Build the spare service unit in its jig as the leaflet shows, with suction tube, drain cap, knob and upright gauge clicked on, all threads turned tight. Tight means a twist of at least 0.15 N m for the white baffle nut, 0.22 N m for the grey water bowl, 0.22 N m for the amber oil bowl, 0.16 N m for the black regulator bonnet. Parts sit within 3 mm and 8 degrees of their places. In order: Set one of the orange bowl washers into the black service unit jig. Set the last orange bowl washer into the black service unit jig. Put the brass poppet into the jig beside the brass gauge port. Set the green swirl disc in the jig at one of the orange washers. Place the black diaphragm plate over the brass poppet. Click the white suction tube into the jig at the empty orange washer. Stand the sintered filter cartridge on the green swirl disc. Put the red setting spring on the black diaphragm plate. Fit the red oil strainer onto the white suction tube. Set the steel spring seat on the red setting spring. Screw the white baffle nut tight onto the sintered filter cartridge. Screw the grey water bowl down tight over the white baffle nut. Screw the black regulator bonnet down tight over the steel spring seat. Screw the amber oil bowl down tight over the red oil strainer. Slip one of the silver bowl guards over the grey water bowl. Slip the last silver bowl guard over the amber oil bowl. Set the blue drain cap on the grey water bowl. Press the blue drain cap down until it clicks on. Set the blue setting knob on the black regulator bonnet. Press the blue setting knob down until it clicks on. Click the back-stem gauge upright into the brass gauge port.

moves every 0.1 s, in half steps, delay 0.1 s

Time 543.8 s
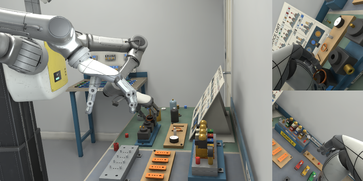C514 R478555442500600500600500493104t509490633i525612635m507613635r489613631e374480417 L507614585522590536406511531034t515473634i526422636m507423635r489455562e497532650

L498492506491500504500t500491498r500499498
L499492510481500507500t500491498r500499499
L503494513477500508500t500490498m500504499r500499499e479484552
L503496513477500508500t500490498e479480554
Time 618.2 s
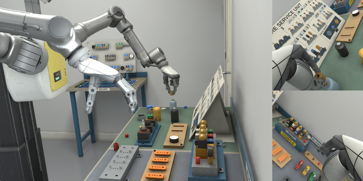C514 R478555442500600500600500493104t509490633i525612635m507613635r489613631e374480417 L540598642501600501434500575005t516463634i517432635m507452569r489455561e466487688

L443488401498524501500t500489497m500499499
L441494400498524501500t500489497
L440498402498524501500t500489497
L442498403499524502500t500489496
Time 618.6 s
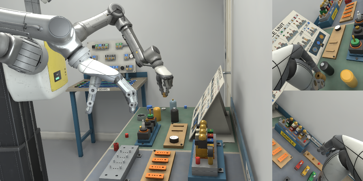C514 R478555442500600500600500493104t509490633i525612635m507613635r489613631e374480417 L528595621501600500448500585006t516463634i517432635m507451568r489454560e469486686

L442500403500524500500t500489496
L442500403498524499500t500489497
L445502408498522501500t500489497
L450502418499520502500t500489497
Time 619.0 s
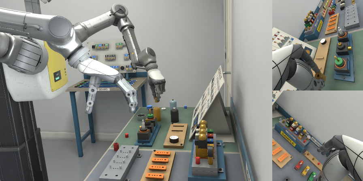C514 R478555442500600500600500493104t509490633i525612635m507613635r489613631e374480417 L516596600501600500464500593006t516463634i517432635m507451567r489454560e476488680

L460506437500514500500t500489497
L473508457498508499500t500489497
L485504479t500489497
L495500496498502499500t500489497
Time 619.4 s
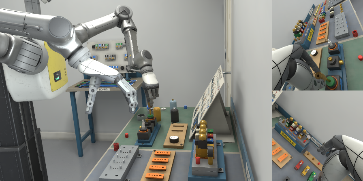C514 R478555442500600500600500493104t509490633i525612635m507613635r489613631e374480417 L509597587500600500472500596006t516463634i517432635m507451567r489454560e481492676

Lt500489497
L497500503t500489497
Lt500489497
L498500506498500501500t500489496
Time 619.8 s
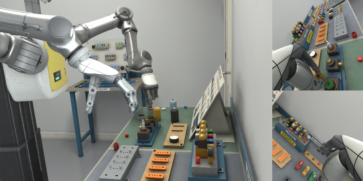C514 R478555442500600500600500493104t509490633i525612635m507613635r489613631e374480417 L509598587500600500473500596006t516463634i517432635m507451567r489454560e480492676

L500502508t500489496
L500504508498500501500t500489497
L499504504t500489497
L498506501t500489497
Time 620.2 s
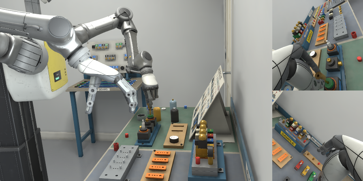C514 R478555442500600500600500493104t509490633i525612635m507613635r489613631e374480417 L509598588499600498473501596006t516463634i517432635m507451567r489454560e480493677

L498510501t500489497
L498518501t500489497
L498524501t500489497
L498526501t500489497
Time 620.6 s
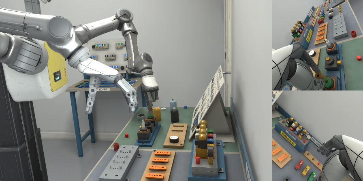C514 R478555442500600500600500493104t509490633i525612635m507613635r489613631e374480417 L509602588499600498473501596006t516463634i517432635m507451567r489454560e481497677

L498526501t500489497
L498520501t500489497
L498510501t500489497
L498504501t500489496
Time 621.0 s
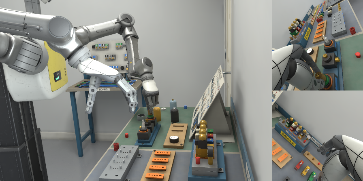C514 R478555442500600500600500493104t509490633i525612635m507613635r489613631e374480417 L509607588499600498473501596006t516463634i517432635m507451567r489454560e482502678

Lt500489496
Lt500489497
Lt500489497
Lt500492498i501508498
L498498501500498500500t500497499i500503499
Lt500500499i500499500
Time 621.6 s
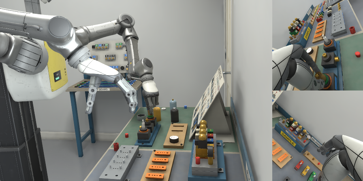C514 R478555442500600500600500493104t509490633i525612635m507613635r489613631e374480417 L509607588499600498472501596006t516464634i517431635m507451567r489454560e481502678

L498498501500498500500t500501500
L498498501500498500500i500499500
L498498501500496500500t500501500
Lt499503500i500497500
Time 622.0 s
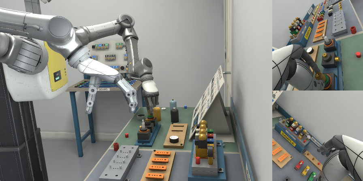C514 R478555442500600500600500493104t509490633i525612635m507613635r489613631e374480417 L509607588499600499470501596009t516465634i517429635m507451567r489454560e481502679

L498498501498498499500t499508500i500494500m500501504r500501503
L498496501498498499500m500502507r500502506
L498482501500498500500i500498500m500502508r500502508
L498466501m499500507r500501506
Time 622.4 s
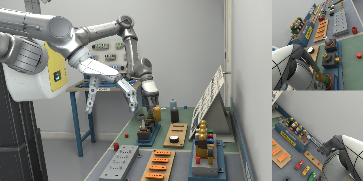C514 R478555442500600500600500493104t509490633i525612635m507613635r489613631e374480417 L509605588499600498469502595018t515473634i517424635m507453574r489456566e481502679

L495462496t500501500m499500505r500501505
L487466488
L472482467500502500500m500500502
L457496446500506500500
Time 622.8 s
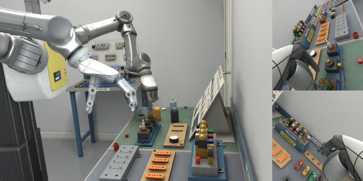C514 R478555442500600500600500493104t509490633i525612635m507613635r489613631e374480417 L506599585499600498469502595019t515474634i517424635m506454579r489457571e481497678

L445506429501508498500
L436512418501510498500e546538448
L433516415500510500500
L431516414500510500500
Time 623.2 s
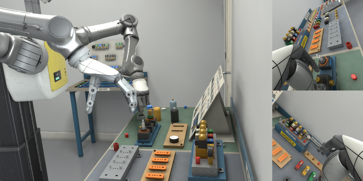C514 R478555442500600500600500493104t509490633i525612635m507613635r489613631e374480417 L494601568500600499476501597019t515474634i517424635m507453579r489457571e490505667

L431516414500510500500
L432518417500510500500
L434520417498510499500
L435526420498510499500e532554409
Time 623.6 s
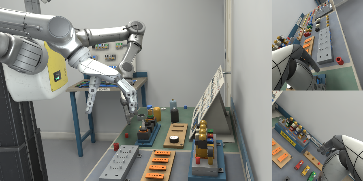C514 R478555442500600500600500493104t509490633i525612635m507613635r489613631e374480417 L479606549500600500483500599019t515474634i517424635m507453580r489457571e499516650

L439538427500510500500
L449546438500508500500
L466546459498506499500
L484540483499504498500
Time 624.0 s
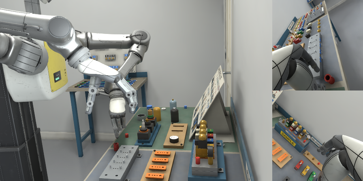C514 R478555442500600500600500493104t509490633i525612635m507613635r489613631e374480417 L469615536500600500489500599019t515474634i517424635m507453580r489457571e502528634

L492522498
hold
hold
hold
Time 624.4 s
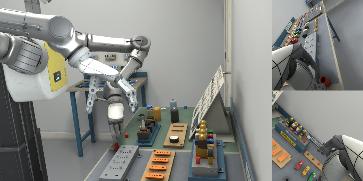C514 R478555442500600500600500493104t509490633i525612635m507613635r489613631e374480417 L468618535500600500490500599019t515474634i517424635m507453580r489457571e502532633

L500516500
L502530501
L499532502499500502500
L497522503
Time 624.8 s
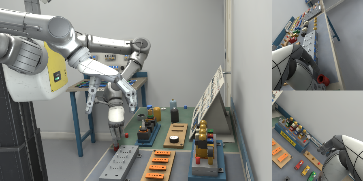C514 R478555442500600500600500493104t509490633i525612635m507613635r489613631e374480417 L469623535500600500490500599019t515474634i517424635m507453580r489457571e501536633

L497512503
hold
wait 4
L499498504
hold
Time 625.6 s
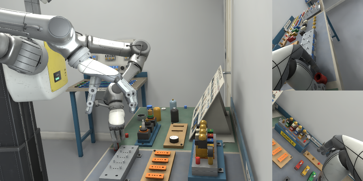C514 R478555442500600500600500493104t509490633i525612635m507613635r489613631e374480417 L469624535500600500490500599019t515474634i517424635m507453580r489457571e501538634

L499498502
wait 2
Lt500498500
Lt501495500i500504500
hold
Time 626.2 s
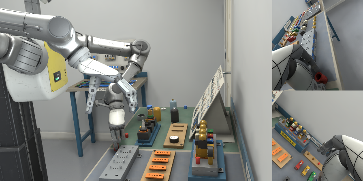C514 R478555442500600500600500493104t509490633i525612635m507613635r489613631e374480417 L469624535500600500490500599016t515472634i517425635m507453580r489457571e501538634

Lt501496500i500504500
Lt501496500i500504500
Li500504500
Lt501496500i500505500
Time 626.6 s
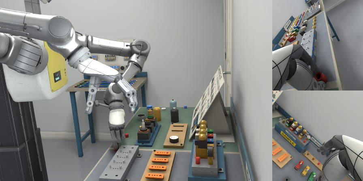C514 R478555442500600500600500493104t509490633i525612635m507613635r489613631e374480417 L469624535500600500490500599009t516467634i517430636m507453580r489457571e501538634

Lt500501500i499501500
Lt500496499i500505499
Lt501491497i501509497m500500497r500500497
L499496504t501488497i502511497
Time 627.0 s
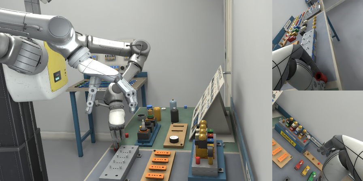C514 R478555442500600500600500493104t509490633i525612635m507613635r489613631e374480417 L469624535500600500490500599008t516466634i517432635m507453579r489457570e501538634

L499480504t501489497m500500496r500500497e505474495
L502460507t501489497m500500497r500500497
L517442519t501489497i501511497m500500497r500500497
L534434534t501489497m500500497r500500497
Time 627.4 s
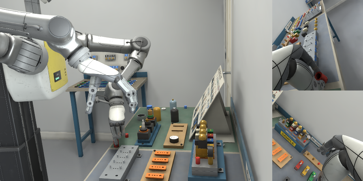C514 R478555442500600500600500493104t509490633i525612635m507613635r489613631e374480417 L472615538500600500490500599007t516465634i517432635m507453574r489457565e502529635

L551436549t501489497m500500497r500499497
L558446560t500489497m500500497r500499497
L566454568t500489497m500500497r500499497
L568462569t500489497m500500497r500499498
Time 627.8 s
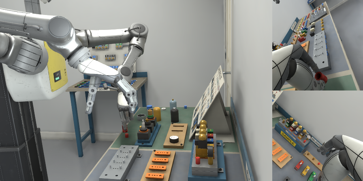C514 R478555442500600500600500493104t509490633i525612635m507613635r489613631e374480417 L483605549500600500490500599007t516465634i517432635m507453571r489456562e499512649

L570468569t500489497m500499498
L570472569t500489497m500499498r500498499
L567482566t500489497m500499499
L559494558t500489497m500499499
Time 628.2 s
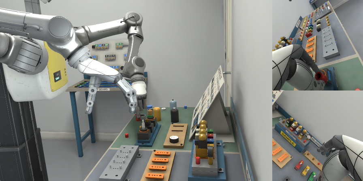C514 R478555442500600500600500493104t509490633i525612635m507613635r489613631e374480417 L499600564500600499490501599008t516466634i517432635m507452568r489454560e493498659

L542508543t500489497
L524518525t500489497
L507516510t500489497
L501506504t500489497
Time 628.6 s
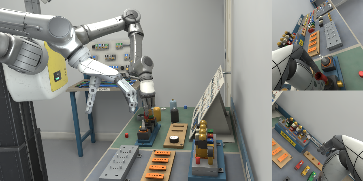C514 R479555442500600500600500493104t509490633i525612635m507613635r489613631e374480417 L504603569499600500490500599008t516466634i517432635m507451568r489454560e492497661

Lt500489497
Lt500489497
Lt500489497
Lt500489497
L497500503t500489497
L496500505496500499500t500489497
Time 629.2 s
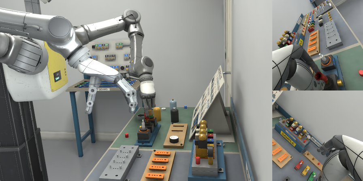C514 R478555442500600500600500493104t509490633i525612635m507613635r489613631e374480417 L504603569500600500490500599008t516466634i517432635m507451567r489454560e492497661

L498500506t500489497
L498502506t500489497
L499504504t500489497
L498508501t500489497
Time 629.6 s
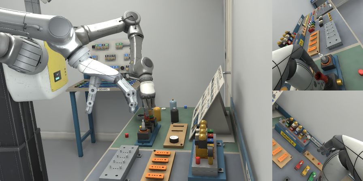C514 R478555442500600500600500493104t509490633i525612635m507613635r489613631e374480417 L504604570500600498490502599008t516466634i517432635m507451567r489454560e491499663

L498508501t500489497
L498508501t500489497
L498506501t500489497
L499506502t500489497
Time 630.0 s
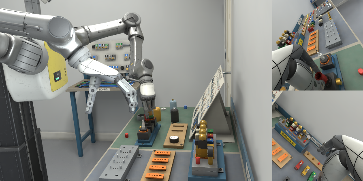C514 R478555442500600500600500493104t509490633i525612635m507613635r489613631e374480417 L504606569500600498490502599008t516466634i517432635m507451567r489454560e492501663

L499504502t500489497
L498502501t499489497
Lt499489497
Lt499489497
Lt499489497
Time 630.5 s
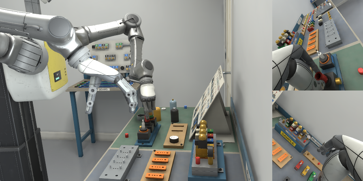C514 R478555442500600500600500493104t509490633i525612635m507613635r489613631e374480417 L504606569500600498490502599008t516465634i517432635m507451567r489454560e492502663

Lt500495499i501506499
L499498504500498500500t500501500i500501500
Li500499500
L498498501500498500500
L498498501500496500500t500501500i500499500
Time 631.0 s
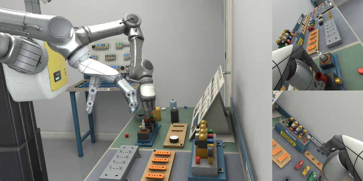C514 R478555442500600500600500493104t509490633i525612635m507613635r489613631e374480417 L504606569500600498488502599010t516467634i517430636m507451567r489454560e492502663

Li500499500
L499498502t499505500i500495500m500500501
L499498502498498499500i500496500m500500502r500502505
L499488502m500502508r500501506
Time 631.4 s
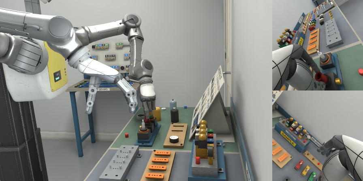C514 R478555442500600500600500493104t509490633i525612635m507613635r489613631e374480417 L504606569500600498486502599016t515471634i517426636m507451568r489454562e491503664

L497472503500498500500m500502508r500501506
L493462502m500501508r500501506
L487464501m500500505
L473482501501498498500r500501503
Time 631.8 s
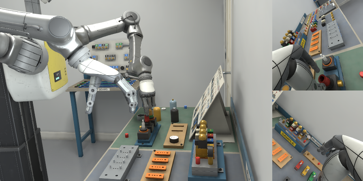C514 R478555442500600500600500493104t509490633i525612635m507613635r489613631e374480417 L503599569500600498485502599017t515472634i517425636m507453579r489456570e490497664

L450510501500496500500m500500502e498526516
L429536501500492500500
L416554502502488501500
L417562500502488501500
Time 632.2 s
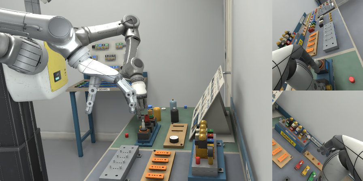C514 R478555442500600500600500493104t509490633i525612635m507613635r489613631e374480417 L488608569500600500479500598017t515472634i517425636m507454580r489456571e489510669

L428566498500488500500
L448562500500490500500
L471552500
L487532501500498500500
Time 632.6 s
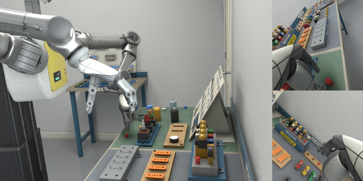C514 R478555442500600500600500493104t509490633i525612635m507613635r489613631e374480417 L479619569500600500473500596017t515472634i517425636m507454580r489456571e488529671

L495514503
hold
hold
hold
L498514499t500499500i500503499
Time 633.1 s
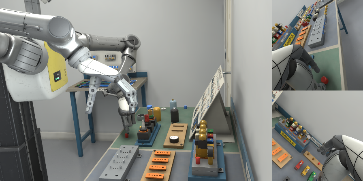C514 R478555442500600500600500493104t509490633i525612635m507613635r489613631e374480417 L479621569500600500473500596017t515472634i517425636m507454580r489456571e487532671

L498526499t500494499i500507498m500499499r500500499
L498528501t500499500i499502500m500499500r500500501e500522494
L499520502t500498500i500501500e499516496
L498512501t500495499i501504499m500500499r500500499e501508496
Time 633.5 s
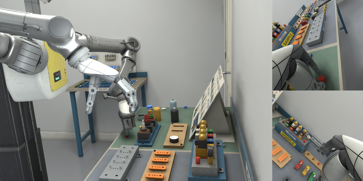C514 R478555442500600500600500493104t509490633i525612635m507613635r489613631e374480417 L479626569500600500473500596013t515470634i516429635m507453580r489457571e487536670

Lt500501500i500499500m500500501r499500500
Li499498501r500500501
Lr500500501
Lt500500501i499500500
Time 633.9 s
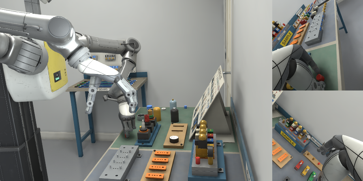C514 R478555442500600500600500493104t509490633i525612635m507613635r489613631e374480417 L479627568500600500473500596014t515470634i516428636m507453580r489457572e487536670

Lt500496501i500505500
Lt501495500i501506500
Lt501494500i501506500
Lt501494500i501506500
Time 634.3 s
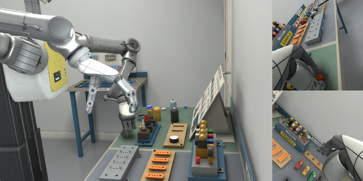C514 R478555442500600500600500493104t509490633i525612635m507613635r489613631e374480417 L479627568500600500473500596006t516466634i517434636m507453580r489456572e487536670

Li501506500
Lt500498499i500502499
Lt501494498i501506498m500500498r500500498
Lt501489496i501510496m500500496r500500497
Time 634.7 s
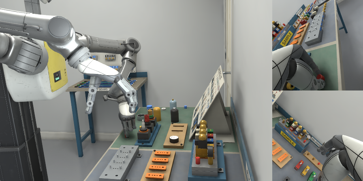C514 R478555442500600500600500493104t509490633i525612635m507613635r489613631e374480417 L479627568500600500473500596003t516464635i517436636m507453580r489456571e487536670

Lt501488496i502511496r500500497
L498496501t501488496i502512496m500500497r500500497
L498480501t501489497m500500497r500500497
L499460502t501489497m500500497r500500497
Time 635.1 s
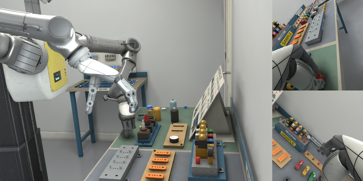C514 R478555442500600500600500493104t509490633i525612635m507613635r489613631e374480417 L479625568500600500473500596002t516463634i517436635m507452575r489456567e487535670

L502436499t501489497m500500497r500500497
L508420494t501488497m500500497r500499497
L517412484t501488497m500500497r500499497
L528414475t501488496m500500497r500499497e519406468
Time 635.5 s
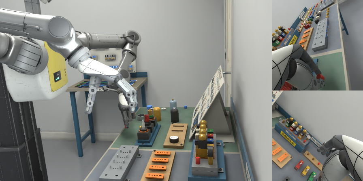C514 R478555442500600500600500493104t509490633i525612635m507613635r489613631e374480417 L481610567500600500473500596002t516463634i517437635m507452572r489456563e489521669

L546430461t501488496m500500497r500499498e524416453
L558450448t501489496m500499497e527434441
L561470444t501489496r500498499e527452435
L558484450t501489496e523466440
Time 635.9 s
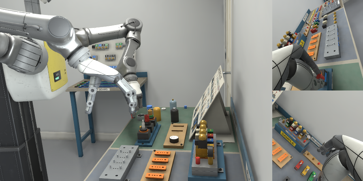C514 R478555442500600500600500493104t509490633i525612635m507613635r489613631e374480417 L492599556499600500473500596003t516463634i517437635m507451568r489454561e495506658

L546494463t501489497
L530502475
L511504489
L502500499
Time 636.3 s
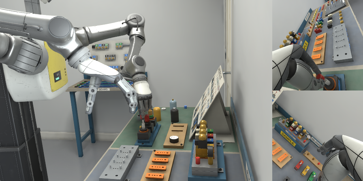C514 R478555442500600500600500493104t509490633i525612635m507613635r489613631e374480417 L500599550499600500473500596003t516463634i517437635m507451568r489453560e497504651

hold
hold
L497504503496500499500
L497508503492500498500
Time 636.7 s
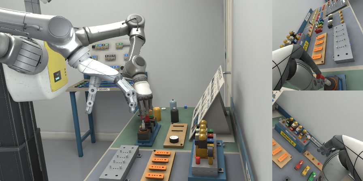C514 R478555442500600500600500493104t509490633i525612635m507613635r489613631e374480417 L500599550500600499473501596003t516463634i517437635m507451568r489453560e497505652

L499510504
L499510504
L498512501
L498514501
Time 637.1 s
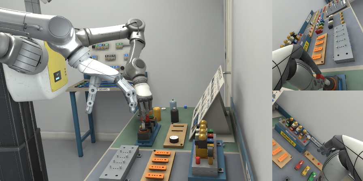C514 R478555442500600500600500493104t509490633i525612635m507613635r489613631e374480417 L500602550501600497473503596003t516463634i517437635m507451568r489453560e497510654

L498512501
L498508501
hold
L497500503
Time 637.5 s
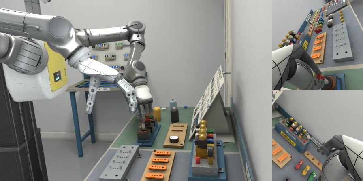C514 R478555442500600500600500493104t509490633i525612635m507613635r489613631e374480417 L500604550501600497473503596003t516463634i518437635m507451568r489453560e497512654

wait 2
Lt501494498i501505498
L498498501500498500500t500499500i500500501
L498498501500496500500t500501500i500499500
hold
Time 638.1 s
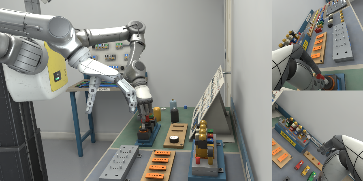C514 R478555442500600500600500493104t509490633i525612635m507613635r489613631e374480417 L500603550501600497472503596005t516464634i517435636m507451568r489453560e497512654

L499498502501498498500t500501500i500500499
L499498502501496498500t500501500i500499500
Lt499505500i499495500m500500501
L497496503m500500502r500502505
